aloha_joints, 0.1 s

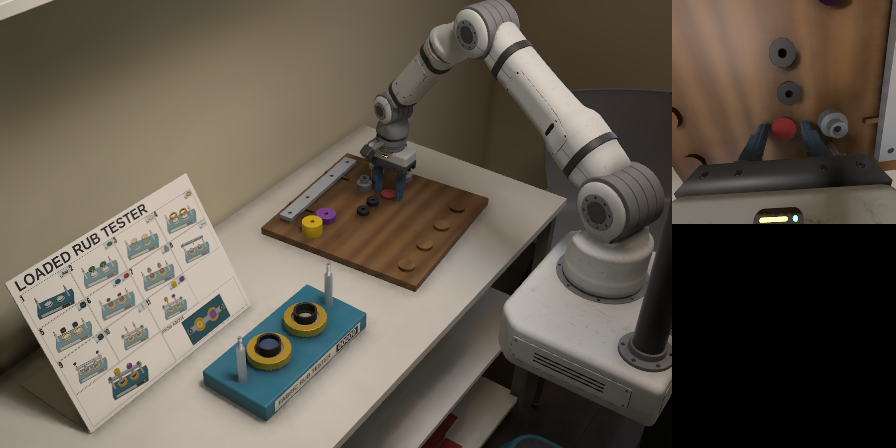R joints 18 57 86 0 37 -108, 641 -189 36, 0 0 -100, 100 0 0, 48. Torso joints 537. Base. Camera -286 1307 1203, 47 -66 -58, -81 -59 1
[0.315, 0.997, 1.499, 0.000, 0.640, -1.884, 0.43, 0.537, 0.000, 0.000, 0.000]

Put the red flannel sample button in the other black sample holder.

[0.317, 0.995, 1.501, 0.000, 0.641, -1.885, 0.23, 0.537, 0.000, 0.000, 0.000]
